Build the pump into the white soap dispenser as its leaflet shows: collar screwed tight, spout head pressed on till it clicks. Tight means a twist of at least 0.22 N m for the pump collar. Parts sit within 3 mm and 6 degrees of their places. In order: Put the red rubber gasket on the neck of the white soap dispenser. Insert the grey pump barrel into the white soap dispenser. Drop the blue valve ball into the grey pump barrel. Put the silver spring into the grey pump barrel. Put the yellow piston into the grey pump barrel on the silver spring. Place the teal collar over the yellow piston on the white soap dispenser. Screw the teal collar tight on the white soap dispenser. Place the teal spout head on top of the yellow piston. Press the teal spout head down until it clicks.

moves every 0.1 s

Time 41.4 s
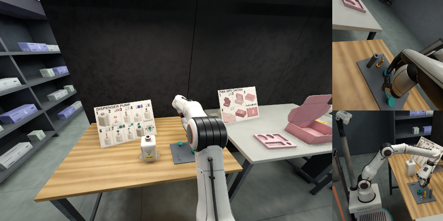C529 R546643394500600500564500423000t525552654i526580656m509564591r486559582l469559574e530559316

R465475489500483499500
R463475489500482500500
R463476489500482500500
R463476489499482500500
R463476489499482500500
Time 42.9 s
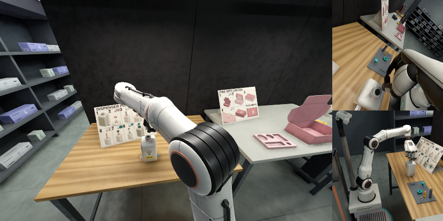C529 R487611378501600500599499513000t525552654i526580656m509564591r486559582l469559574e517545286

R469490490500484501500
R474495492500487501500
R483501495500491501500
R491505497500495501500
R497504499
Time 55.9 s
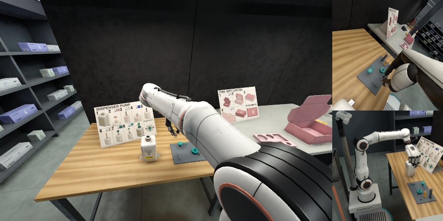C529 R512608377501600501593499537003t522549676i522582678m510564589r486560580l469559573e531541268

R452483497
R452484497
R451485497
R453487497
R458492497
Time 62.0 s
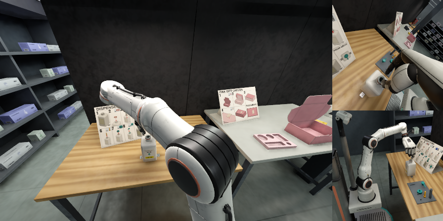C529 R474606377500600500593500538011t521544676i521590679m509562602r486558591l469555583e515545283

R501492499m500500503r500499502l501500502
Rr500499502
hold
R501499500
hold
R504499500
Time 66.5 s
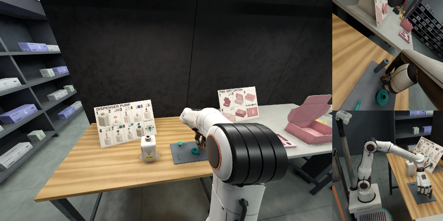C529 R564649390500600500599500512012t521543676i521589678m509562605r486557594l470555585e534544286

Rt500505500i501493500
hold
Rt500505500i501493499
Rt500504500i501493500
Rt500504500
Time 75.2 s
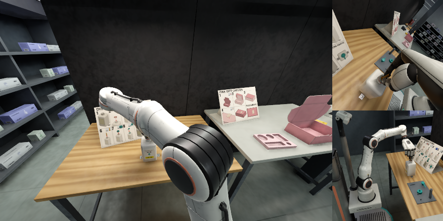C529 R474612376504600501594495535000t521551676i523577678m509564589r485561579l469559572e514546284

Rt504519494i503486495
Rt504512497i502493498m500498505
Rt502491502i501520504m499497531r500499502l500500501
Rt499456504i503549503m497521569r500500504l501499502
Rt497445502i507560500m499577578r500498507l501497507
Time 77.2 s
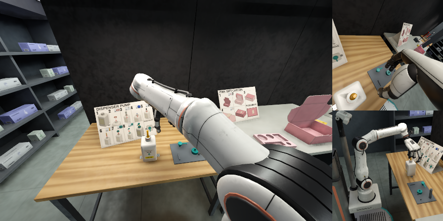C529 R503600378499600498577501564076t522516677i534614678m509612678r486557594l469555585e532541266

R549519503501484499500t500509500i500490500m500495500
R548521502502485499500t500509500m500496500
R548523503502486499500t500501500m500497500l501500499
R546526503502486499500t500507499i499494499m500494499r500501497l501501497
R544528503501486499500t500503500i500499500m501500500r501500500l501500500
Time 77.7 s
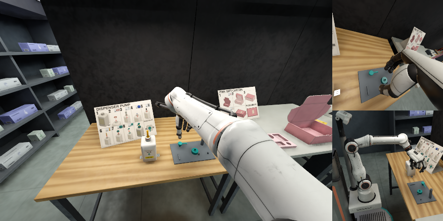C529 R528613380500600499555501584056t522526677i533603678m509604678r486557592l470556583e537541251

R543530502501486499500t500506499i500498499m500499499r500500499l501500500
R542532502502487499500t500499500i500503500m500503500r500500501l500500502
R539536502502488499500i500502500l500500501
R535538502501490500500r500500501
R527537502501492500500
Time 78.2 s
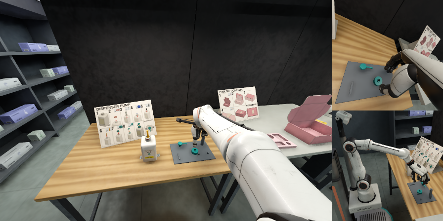C529 R549632382499600498534502594058t522527676i533606678m509606678r486557594l470555585e533542249

R520534501501495499500
R511526500502497499500
R505518499
R501509499
R501504500
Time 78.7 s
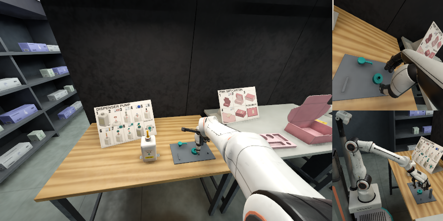C529 R553642382500600500530500595058t522527676i533606678m509607678r486557594l470555585e533541253

hold
hold
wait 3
R499500500
hold
hold
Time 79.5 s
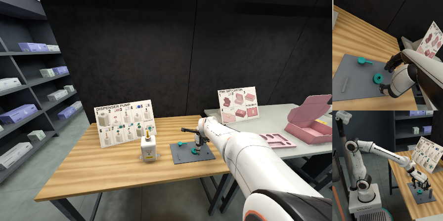C529 R553642382500600500530500595058t522527676i533606678m509607678r486557594l470555585e533541253

hold
R495509501
R491518503
R491524503
R495523502
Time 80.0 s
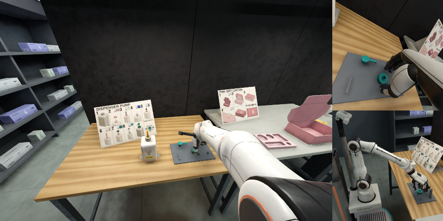C529 R550650383500600500530500595058t522527676i533606678m509607678r486557594l470555585e534541257

R498519500
R499513500
hold
R500501499
R500500499500500500500
hold
Rt500503500i500498500m500498500
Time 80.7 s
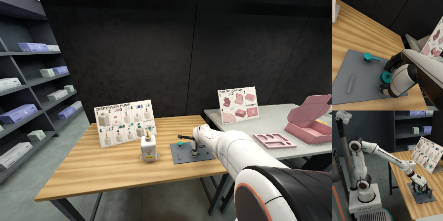C529 R549655383500600500530500595058t522527676i533606678m509607678r486557594l470555585e534541260

Rt500509500i500493500m500492500
Rt500512500i500489500m500489500
Rt500511500i500489500m500489500
Rt500501500i500498500m500499500
Rt500506499i500500499m500498499r500500498l500500498
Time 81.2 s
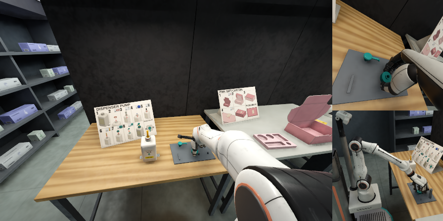C529 R549655383500600500530500595039t522536677i534594678m509597678r486557594l470555585e534541260

Rt501514496i499497498m500494497r500500496l501500496
Rt501519495i499493498m500491497r500500496
Rr500500496l501501496
R501495500t501518496i499491499m500489497r500500496l501501496
R501488500r500500496
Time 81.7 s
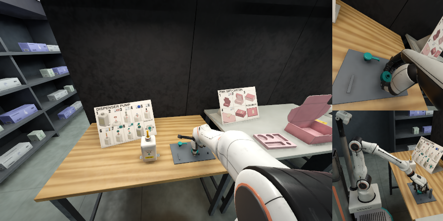C529 R549654383500600500530500595036t522539676i533595677m509597678r486557588l470556579e534541260

R500480499r500501496l500501497
R500476499i499492498r499501496l500501497
R500476500
R500481500r499501497l500501497
R500488500
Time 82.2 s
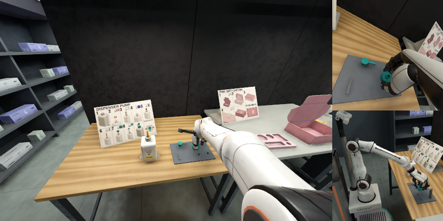C529 R549643383500600500530500595036t522538676i533594678m509596678r486558582l469558574e533541254

hold
Rr500502498l500501499
hold
R499498500500499500500
R490489499500495500500
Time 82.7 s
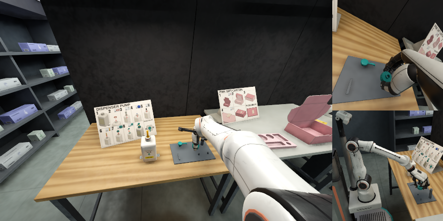C529 R548642383500600500528500596036t522538676i533594678m509596678r486560580l469559572e533541254

R480479498500490500500
R470471498500486500500
R464468498500483500500
R460467497499481501500
R459468497499481501500
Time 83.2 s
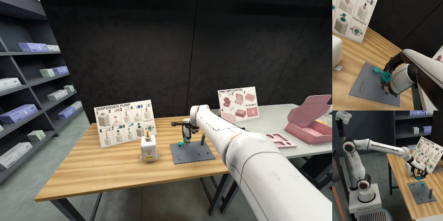C529 R531626382501600500500500600036t522538676i533594678m509596678r486560580l469559572e534542248

R459469498500481501500
R460470498500481501500
R461471498499481502500
R460472498499481502500
R460472498499481502500
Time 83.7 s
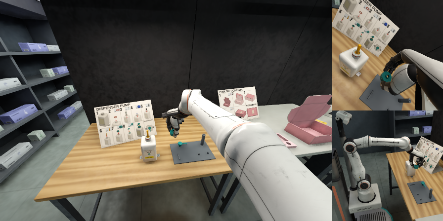C529 R509611381502600500465500594036t522538676i533594678m509596678r486560580l469559572e536542249

R460473497500480502500
R460474497500480502500
R460475497499481501500
R460477498499481501500
R461479498499482502500
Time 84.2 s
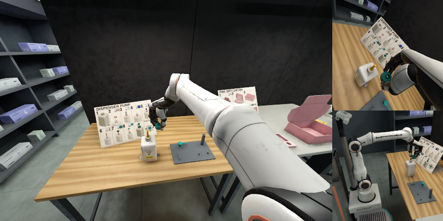C529 R487597380502600500434501575036t522538676i533594678m509596678r486560580l469559572e536541257

R466484498500484502500
R471490498500486501500
R480498499499490501500
R489504500499494502500
R496504500
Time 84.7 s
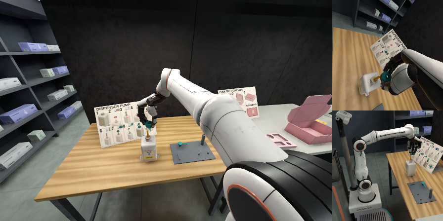C529 R476595379501600500421501561036t522538676i533594678m509596678r486560580l469559572e534541265

R500502499
hold
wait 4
R501499500
Rt500518495m499489496r500502499
hold
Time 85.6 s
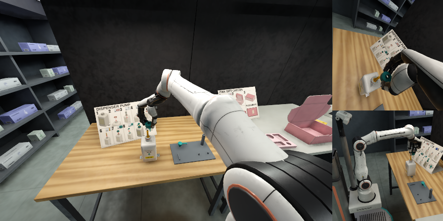C529 R475595379500600500421500561036t522538676i533594678m509596678r486561579l469559572e534540264

hold
R501499499
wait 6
R497506494
R494513489501500501500
R494517490
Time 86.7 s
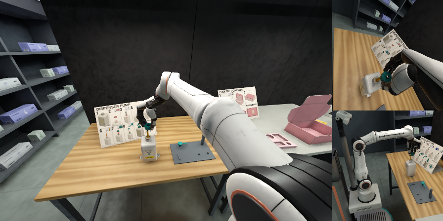C529 R475597378500600499421500561036t521538676i533594678m508596678r486562579l469559572e535540262

R496516493
R499513497
R501509499
R501505501
R500503501
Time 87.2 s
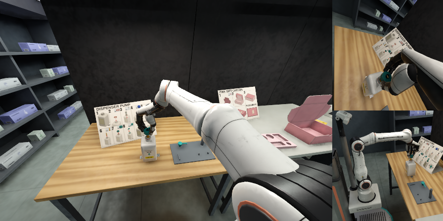C529 R473605376499600500421499561036t521538676i533594678m508596678r486562579l469559572e535540261

R500503500
R501503499
hold
hold
hold
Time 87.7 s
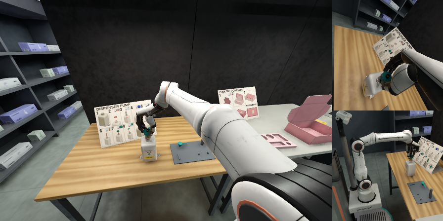C529 R473606376499600500421499561036t521538676i533594678m508596678r486562579l469559572e535540261

R501508500
R500516499t501516496m500490497
R500518499
R501515499
R501511500
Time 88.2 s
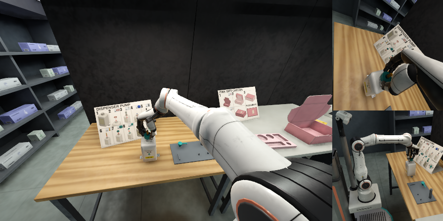C529 R473614376499600500421499561036t521538676i533594678m508596678r486562579l469559572e535540261

R501506500500501500500i499493498
R501503499500510500500
R501501499500520500500t500515497
R500501499500524500500
R500501499500524500500t501514497
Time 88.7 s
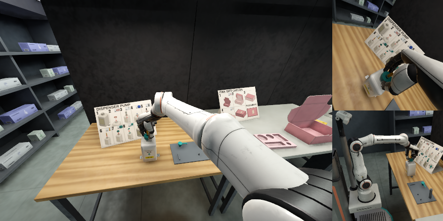C529 R473615376499600500441499581035t520539676i534594677m508597678r486562579l469559572e536541258

R501501499501524500500
R500501499501525500500
R500501499500525500500
R500501499500524500500
R500501500500527499500
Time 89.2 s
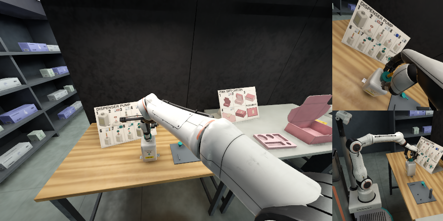C529 R472615376498600501483499599036t520539676i534594677m508597678r486562579l469559572e538541256

R500501500500531499500
R500501500500533499500
R500501500500537500500
R501501501500543500500
R501501501499547499500
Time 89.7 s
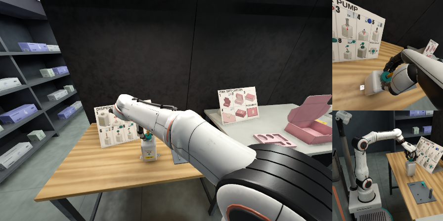C529 R472615377499600502551499586036t521538676i534594677m508597678r486562579l469559572e532541266

R501501501499549499500
R501502501499549499500
R501502501499548499500
R501502500498545499500t502515496
R501502500498540500500
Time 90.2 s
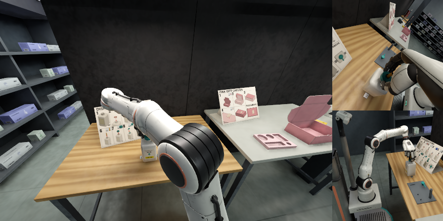C529 R473615377501600502599499515036t522538676i534594677m508596678r486562579l469559572e512547287

R502502500498536500500
R502501500499533500500
R501502500499521500500
R501502500499508500500
R501501499
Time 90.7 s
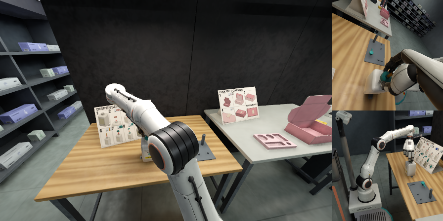C529 R473615377501600501597499477035t521538676i534593677m508596678r486562579l469559572e505554299

hold
Rt501513497i499495498m500493497
Rt500505499i500498499m500497499
Rt500499500i500501500m500501500
Rt500499500m500501500
Rt500498500i500502500m500502500
Rt500498500i500502500m500502500
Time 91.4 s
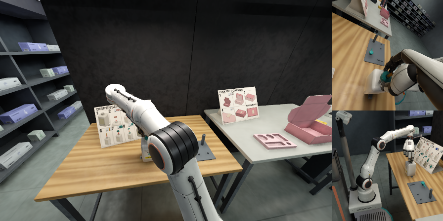C529 R473616377501600500597499477040t522535676i534596677m508598678r486562579l469559572e504554299

Rt500495500i500506500m500505500r500499501l500499501
Rt500495500i500506500r500497506l501498505
Ri500505501r500498505l501498504
Rm501501500r500498509l501498507
R501499499500499500500r500499506l500499505
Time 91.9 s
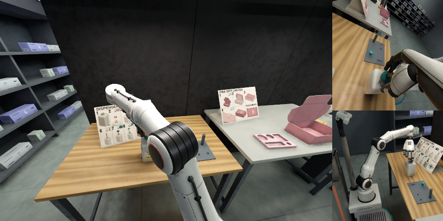C529 R473616377501600500597499477051t521530676i534603678m509603678r486558586l469557578e504554299

R501499499500488500500r499500505l500500504
R500499499500475500500r500500503l501500502
R500498498500467500500r500500503l501500502
R500497498501462500500l501500502
R500497499501458500500r500499502l500500502
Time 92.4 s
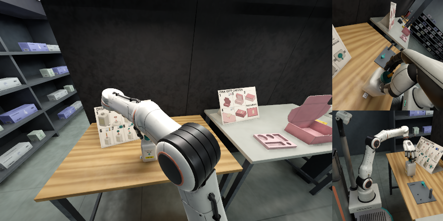C529 R473616377502600500595499531052t521530676i534603678m509603678r486558593l470556583e511548288

R500497498501455501500l500499501
R500498497501453501500
R500497497502452501500
R500497497502452501500
R502497497502455501500
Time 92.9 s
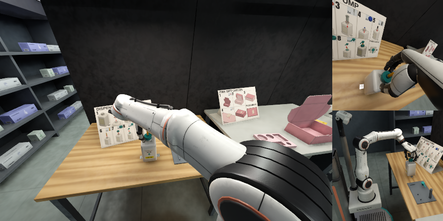C529 R472616376501600500536500593052t521530676i534603678m509603678r486557594l469555584e530541268

R502498498501458501500
R502498498501463502500
R502498499501468502500
R502498499502472502500
R502498499501474501500
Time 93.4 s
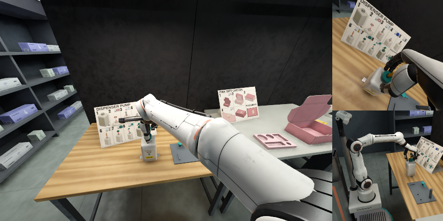C529 R472616376500600500475500597052t521530676i534603678m509603678r486557594l469555584e538541257

R502498499501475501500
R502499500501476501500
R502499500500476501500
R502499500500476501500
R502499500500474501500
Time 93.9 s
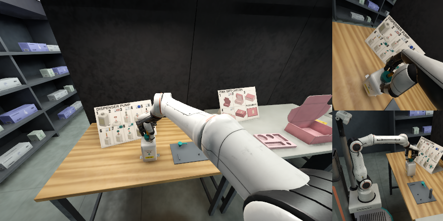C529 R473616376500600501434500575052t521530676i534603678m509603678r486557594l469555584e537541257

R502499500500473501500
R501499500500473501500
R501499500499472501500
R502500500499469500500
R502500501499465500500
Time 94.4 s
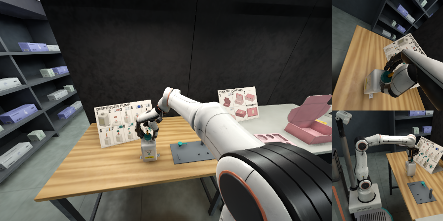C529 R473616376500600501404499529052t521530676i534603678m509603678r486557594l469555584e533541268

R502500501498462500500
R502500501498459500500
R501500501498466500500
R501499501498482500500
hold
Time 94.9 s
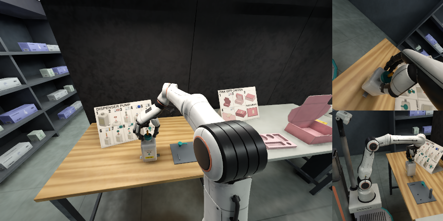C529 R474616376499600500403499476052t521530676i534603678m509603678r486557594l469555584e529545288

R501499499
hold
hold
Rt500501500i500497500m500498500
Rt500507500i500492500m500493500
Rt500511500i500488500m500489500
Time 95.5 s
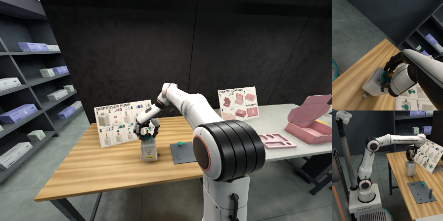C529 R474616376499600499403499476042t522534676i534597678m509599678r486557594l469555584e528545289

Rt500510500i500494500m500494500
Rt500498501i500499500m500499500
Rt500504499i499497499m499496498r500500499l501500499
R501500499t501511497i499493498m499492497r500500496l501501496
Rt501517495i498490497m500490496r500500496
R501499499500502500500r500500496l501501496
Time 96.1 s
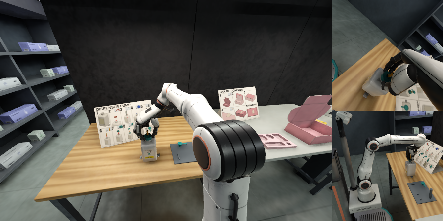C529 R473616376499600499403499476036t521538676i534593678m509597678r486557590l470556580e528545289

R501499499500516500500t501517496i499490498m500489497r500500496l501501497
R501499499501533500500t502516496i499491498r500500496l501501497
R501499499501540500500t502517496r500501496l500501497
R501499499501539501500r500501496l500501497
R501499499502536501500r499501496l500501497
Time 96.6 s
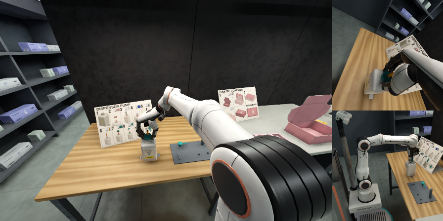C529 R473616376499600498404500529036t521538676i534593678m509597678r486558584l470558576e532541273

R501499498502531500500r499501496l500501497
R501498499502528500500
R501498499502527500500i498490498r500502498
R501499499501526500500
R501499499501526499500
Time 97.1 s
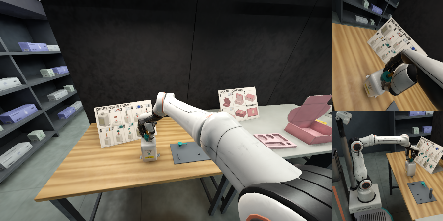C529 R473616376498600499437500578035t522538676i534593679m509597678r486560580l469559573e536541259

R501499499501525499500i498490497r499502499
R501499499501524500500
R501499499501525500500
R500498499501525499500
R500498499500526499500
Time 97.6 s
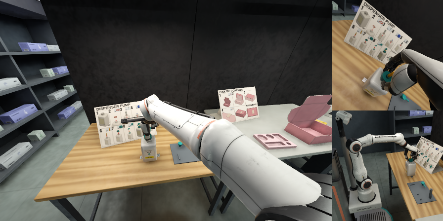C529 R472616376499600501479499598035t521538676i534593678m509597678r485561580l469559573e539541255

R501499500500526499500
R501498500500530500500
R500498500500535500500
R500499500500540499500
R501499500499544499500
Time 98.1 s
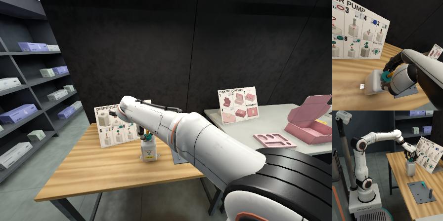C529 R472616377499600502542499591035t522538676i534593678m509597678r485561580l469559573e533540264

R501499501499546499500
R501499501499548499500
R501499500499548500500
R501499500498547500500
R501499500498545500500
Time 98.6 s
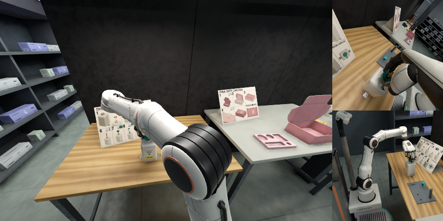C529 R473616377500600502595499532035t522538676i534593678m509596678r485561580l469559573e514546284

R501499500498539500500
R502499499498536500500
R502499499499528500500
R501500499499514500500t499518495m500491497
hold
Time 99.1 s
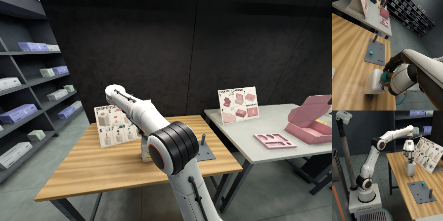C529 R473616377502600501597498477035t522538676i534592678m509596678r485561580l469559573e504554299

R501499499499500501500
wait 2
Rt500510498i499495499m500495499
Rt500501500i500499500m500499500l500501500
Rt500499500i500501500m500501500l500500501
Rt500499500i500502500m500502500l500499500
Rt500498500i500502500m500502500l501499500
Rt500498500i500502500m500502500l501500500
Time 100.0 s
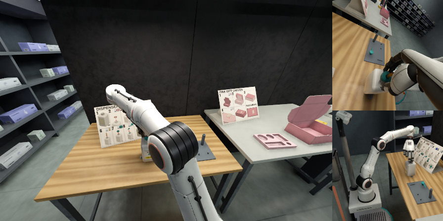C529 R473616377501600500597499477040t522535676i534595678m509598678r485561579l468559573e504554299

Rt500494500i499509500m500506500r500499502l501498503
Rt499495500m500504499r500500506l501499505
Ri500505499r500498505l502496506
Rr500497508l501498507
R501499499500493500500r500498507
